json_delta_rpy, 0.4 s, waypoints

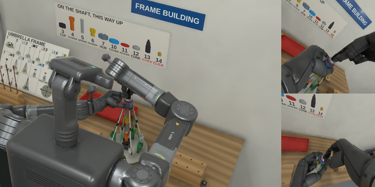R 549 79 324, 9 18 -98, 90 -44 0, 6, tips 13 33 124, 17 62 126, 7 45 62, -10 43 56, -22 42 51. L 547 85 282, 46 -85 -25, -88 -48 0, 21, tips 15 -23 124, 16 -72 126, 6 -45 63, -10 -43 56, -22 -41 51. Base. Camera -572 -457 1247, 74 32 -59, 44 -90 6

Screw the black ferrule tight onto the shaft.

{"right": {"position": {"x": 0.8, "y": -0.6, "z": -0.2}, "rotation": {"roll": -0.1, "pitch": 0.0, "yaw": -1.0}, "grip": 0.13, "thumb": {"thumb_x": 1.0, "thumb_y": -6.3, "thumb_z": 0.0}, "index": {"index_x": -0.6, "index_y": 5.3, "index_z": 0.0}, "middle": {"middle_x": 0.0, "middle_y": -1.0, "middle_z": 2.0}, "ring": {"ring_x": 0.0, "ring_y": -1.0, "ring_z": 1.0}, "little": {"little_x": 0.7, "little_y": -0.9, "little_z": 0.6}}, "left": {"position": {"x": 0.2, "y": -0.1, "z": 0.4}, "rotation": {"roll": 0.0, "pitch": -0.1, "yaw": 0.1}, "grip": 0.06, "thumb": {"thumb_x": 1.9, "thumb_y": -27.1, "thumb_z": -8.0}, "index": {"index_x": 3.5, "index_y": 30.0, "index_z": -10.2}, "middle": {"middle_x": 0.0, "middle_y": -0.1, "middle_z": 0.0}, "ring": {"ring_x": -0.1, "ring_y": -0.3, "ring_z": -0.2}, "little": {"little_x": 0.7, "little_y": 0.8, "little_z": 0.7}}, "base": {"forward": -0.2, "left": 0.3, "turn_left": 0.0}}
